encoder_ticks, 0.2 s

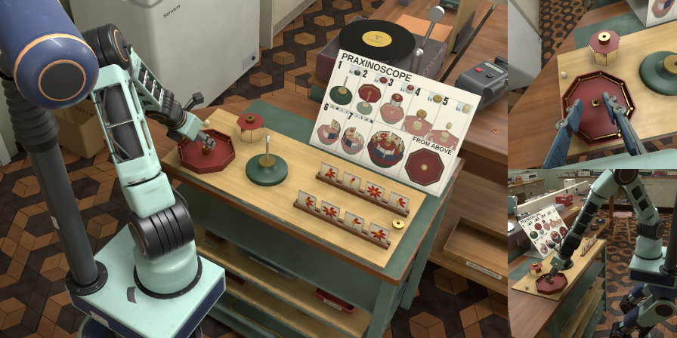R joints -65 33 -31 123 -70 7 -68, 494 248 872, 55 -1 -83, -2 -100 0, 46. Torso joints 327. Base. Camera -506 -549 1996, 61 38 -70, 53 -85 0
1305,2423,1698,3450,1256,2123,1269,46,327,0,0,2048

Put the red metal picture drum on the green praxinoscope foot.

1284,2436,1672,3451,1245,2104,1291,46,327,0,0,2048
